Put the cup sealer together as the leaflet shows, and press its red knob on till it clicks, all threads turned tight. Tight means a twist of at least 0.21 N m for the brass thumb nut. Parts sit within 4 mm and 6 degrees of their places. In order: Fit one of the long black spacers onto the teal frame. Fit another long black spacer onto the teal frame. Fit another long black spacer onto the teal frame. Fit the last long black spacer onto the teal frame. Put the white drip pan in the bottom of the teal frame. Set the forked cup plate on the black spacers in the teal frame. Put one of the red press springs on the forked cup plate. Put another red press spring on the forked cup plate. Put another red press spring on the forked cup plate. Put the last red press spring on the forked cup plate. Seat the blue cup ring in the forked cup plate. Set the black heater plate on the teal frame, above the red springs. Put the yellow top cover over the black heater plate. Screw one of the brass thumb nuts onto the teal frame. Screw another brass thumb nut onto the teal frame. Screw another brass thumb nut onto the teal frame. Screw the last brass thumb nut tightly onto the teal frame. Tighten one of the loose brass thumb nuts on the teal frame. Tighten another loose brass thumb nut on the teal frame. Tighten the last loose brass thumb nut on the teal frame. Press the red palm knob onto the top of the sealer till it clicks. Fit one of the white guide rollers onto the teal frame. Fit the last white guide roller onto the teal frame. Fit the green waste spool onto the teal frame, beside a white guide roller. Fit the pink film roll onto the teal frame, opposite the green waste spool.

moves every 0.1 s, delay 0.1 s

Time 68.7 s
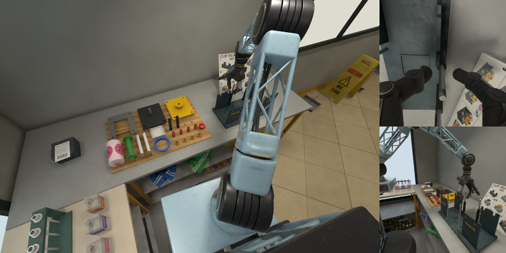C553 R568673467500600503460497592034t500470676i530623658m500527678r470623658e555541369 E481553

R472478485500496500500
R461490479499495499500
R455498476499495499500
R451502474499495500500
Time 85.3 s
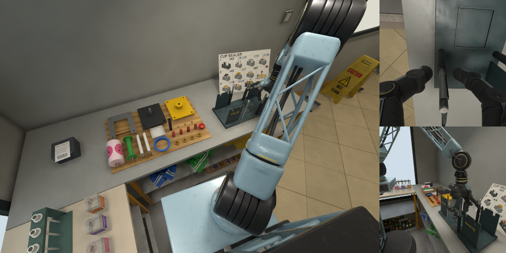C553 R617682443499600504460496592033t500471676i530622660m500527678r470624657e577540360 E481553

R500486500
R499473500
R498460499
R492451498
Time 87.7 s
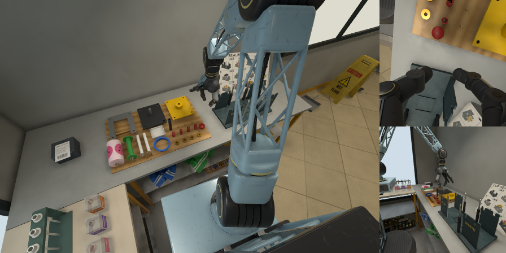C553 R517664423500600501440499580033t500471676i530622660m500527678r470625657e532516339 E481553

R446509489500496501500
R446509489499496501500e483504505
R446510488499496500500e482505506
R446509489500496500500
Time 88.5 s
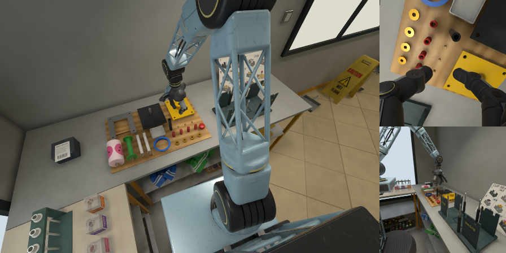C553 R473671414500600501431500572033t500471676i530622660m500527678r470625657e514520344 E481553

R466515492499498500500
R480521496
R491524499500499501500
R498520500
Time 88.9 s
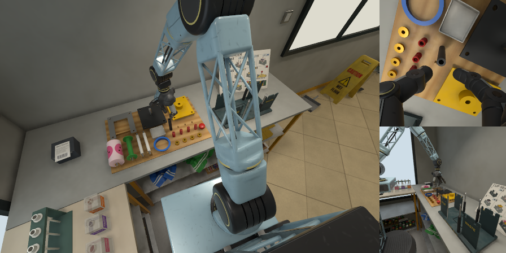C553 R463679412500600500429500571033t500471676i530622660m500527678r470625657e507525349 E481553

R500513499
R500506500
hold
hold
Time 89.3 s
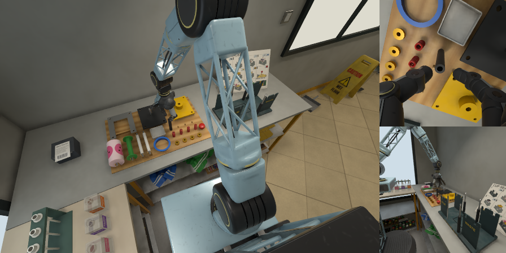C553 R463683412500600500429500571033t500471676i530622660m500527678r470625657e507526351 E481553

hold
R501504499
R503509498
R503516498
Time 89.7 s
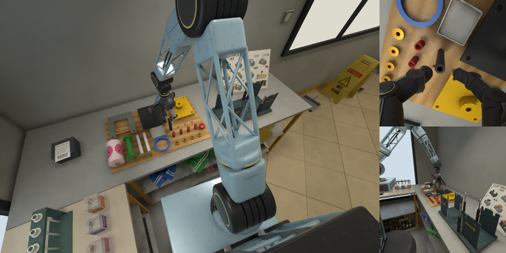C553 R463685411499600500429500571033t500471676i530622660m500527678r470625657e506527351 E481553

R503518499
R501516499
R501510500
R500504499
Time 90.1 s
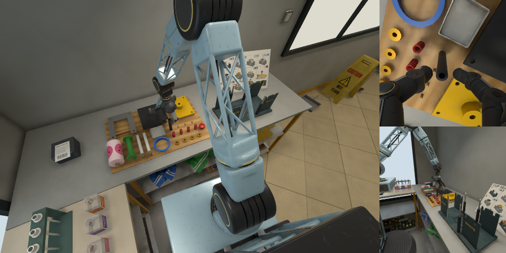C553 R464691411500600500429500571033t500471676i530622660m500527678r470625657e505530355 E481553

R500501500
Rt500502500i500503497m500497500
Rt500506500m500494500
hold
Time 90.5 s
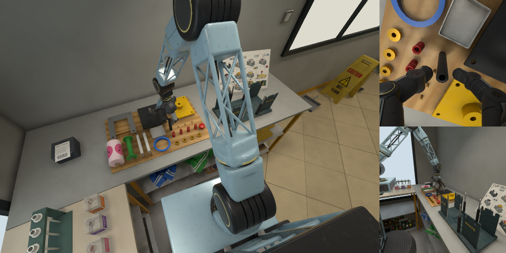C553 R464691411500600500429500571029t500473676i530621660m500525678r470625657e505530355 E481553

Rt500506500m500494500
Rt500506500m500494500
Rt500505500m500494500
Rt500505500m500494500
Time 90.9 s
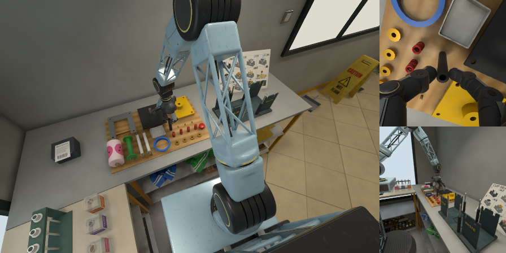C553 R464691411499600500429500571016t500479676i530621660m500518679r470625657e505530355 E481553

Rt500504499m500494498r500499501
Rt500510495i500500499m500483492r500496504
Rt500517492i500497503m500473486r500493506
Rt500519491i500494505m500471485r500492506
Ri500494505m500472486r500492506
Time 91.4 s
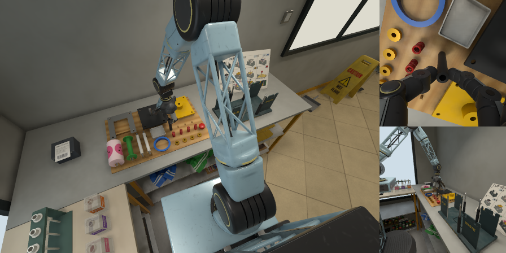C553 R464691411499600500429500571012t500481675i530617663m500516678r470620661e505530355 E481553

Ri500493505r500492506
Ri500494504r500492505
Ri500496503r500492505
R500499500i500495503r500492505
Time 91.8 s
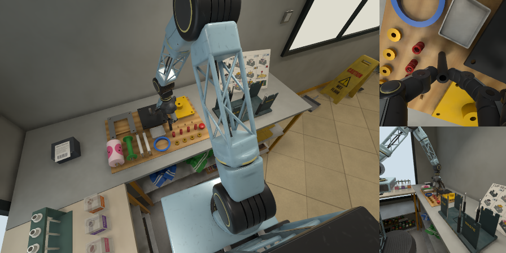C553 R464691411499600500429500571012t500481675i530610669m500516678r470609668e505530355 E481553

R500493500r500492505
R500485500i500498501r500492505
R502473500i500497501r500492504
R505465500
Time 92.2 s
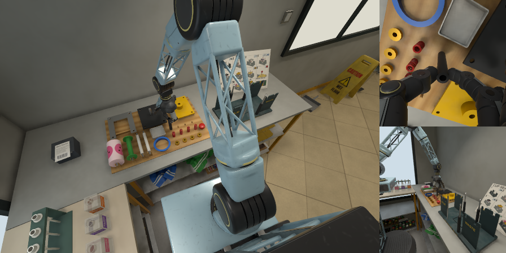C553 R464687411499600500429499571012t500481675i530605672m500516678r470600674e507527352 E481553

R517464503500502499500i500496502r500496502
R530469505500503499500i500494503
R542474507500504500500
R549475508500504500500
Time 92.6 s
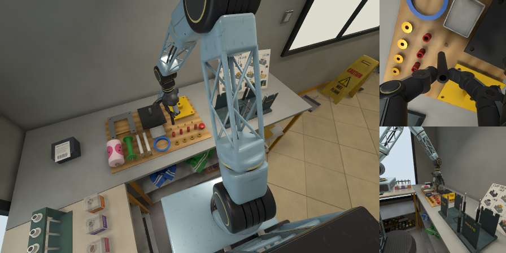C553 R473674413500600501431500572012t500481675i530600674m500516678r470595676e515520343 E481553

R553475508500505500500i500497501r500499500
R553476508500505500500
R553476508500505500500
R552476509500504500500
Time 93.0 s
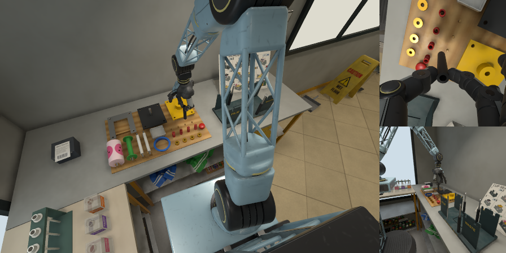C553 R494664416499600501436499577012t500481675i530596676m500516678r470594676e525514336 E481553

R552476509500504500500
R552476509499505499500
R553476509500505499500
R552476508500505499500
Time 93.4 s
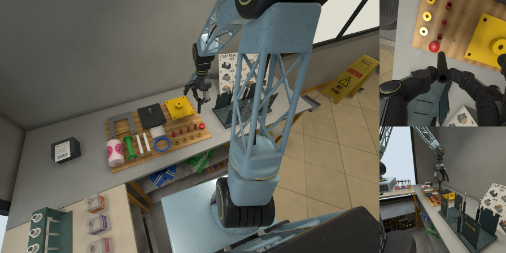C553 R515653419499600501441499581012t500481675i530595676m500516678r470594676e533511330 E481553

R552476507500505500500
R552476508500505500500
R553477509500505500500
R553476509500505499500
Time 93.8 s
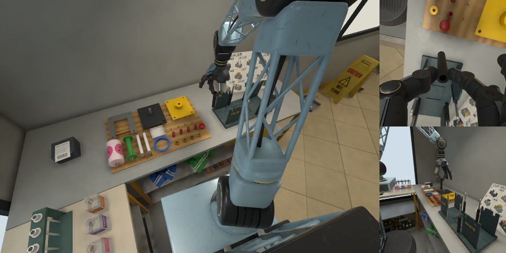C553 R537644422499600502447498585012t500481675i530595676m500516678r470594676e539509326 E481553

R553476509500504499500
R552476508500504499500
R552477508500505500500
R553477508500505500500
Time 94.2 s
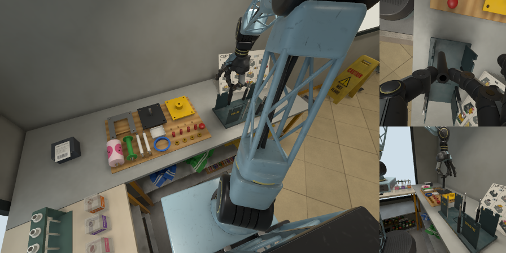C553 R559634426499600502452498588012t500481675i530596676m500516678r470594676e544509325 E481553

R551478508500505500500
R547479508500504500500
R539484506500503499500
R532491505500503499500
